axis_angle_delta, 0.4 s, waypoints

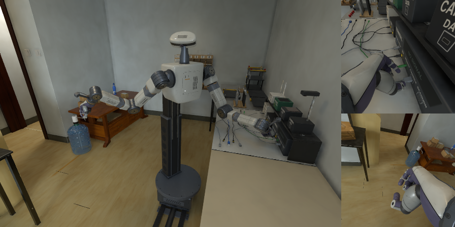R -190 -692 243, 4 -33 -94, -99 -13 0, 11, tips 17 28 106, 17 66 108, 7 43 74, -10 40 66, -21 39 59. L 600 396 71, 47 40 -79, 65 -76 0, 15, tips 15 -26 124, 15 -68 126, 7 -43 74, -10 -40 66, -22 -39 60. Base. Camera 1029 -828 719, -75 54 -39, 59 81 -1

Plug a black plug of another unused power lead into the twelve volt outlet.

right position: 0.0 0.0 0.0; rotation: 0.03 0.47 -0.88 0.2; gripper: 1.2; thumb: 0.0 0.0 0.0; index: 0.0 0.0 0.0; middle: 0.0 0.0 0.0; ring: 0.0 0.0 0.0; little: 0.0 0.0 0.0
left position: -3.1 -2.3 2.6; rotation: 0.85 0.05 0.52 0.1; gripper: 1.5; thumb: 0.0 0.0 -0.1; index: 0.0 0.0 0.0; middle: 0.0 0.0 0.0; ring: 0.0 0.0 0.0; little: 0.0 0.0 0.0
